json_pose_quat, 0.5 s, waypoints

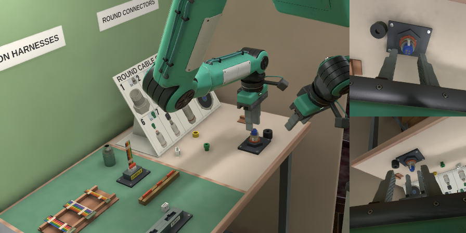R 210 -58 955, 56 0 -83, 0 100 0, 45. L 385 -55 879, 0 -1 -100, -36 93 -1, 35. Base. Camera -498 709 1528, 78 -43 -46, -52 -85 -9
{"right": {"position": [0.210, -0.058, 0.955], "rotation": [0.295, 0.000, 0.955, -0.002], "gripper": 0.045}, "left": {"position": [0.385, -0.055, 0.879], "rotation": [0.001, -0.184, 0.983, -0.003], "gripper": 0.035}, "base": [0.000, 0.000, 0.000]}

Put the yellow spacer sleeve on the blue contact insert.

{"left": {"position": [0.463, -0.004, 0.891], "rotation": [-0.002, -0.184, 0.983, -0.002]}}
